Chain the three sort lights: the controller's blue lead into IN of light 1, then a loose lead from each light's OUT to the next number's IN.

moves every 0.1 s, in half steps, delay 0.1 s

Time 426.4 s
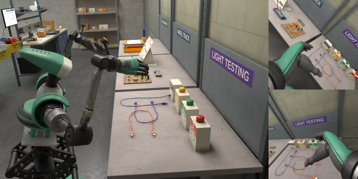C521 R495579521515558580598484493096t515488623i521606624m504606625r487607622l472604602e435635471 L436587673566547441448471419096t515512623i521394624m504394625r487393622l472396602e349627705

hold
R498494500 L498494500
R496484500e491482493 L496484500e502490500
R494470498500500498500e483466491 L494470498500500498500e504478498
R492456495e479454490 L494458498e504468496
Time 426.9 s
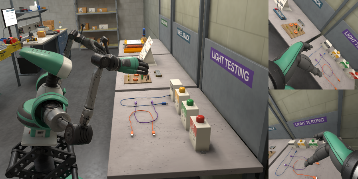C521 R495576521515557580598484493096t515488623i521606624m504606625r487607622l472604602e433632470 L436584673566547441448472419096t515512623i521394624m504394625r487393622l472396602e351625705

R492446497e484446497 L494448498e506458494
R496444500e488440499 L496442500e510452495
R502452502500500500500e488448499 L500452500e504456494
R504458500e488452497 L502458500e500460494
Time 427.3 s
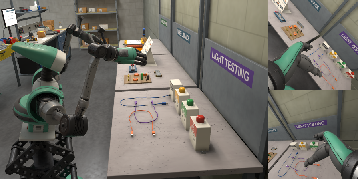C521 R493566520516557581598483493096t515488623i521606624m504606625r487607622l472604602e431623470 L435573673566547441448472419096t515512623i521394624m504394625r487393622l472396602e352618704

R502462500e486458497 L502464500e492462495
R498460500e488454497 L500458500e494460496
R498462502e486456497 L500462500e492462495
R500458500e488452499 L500458500e498460496
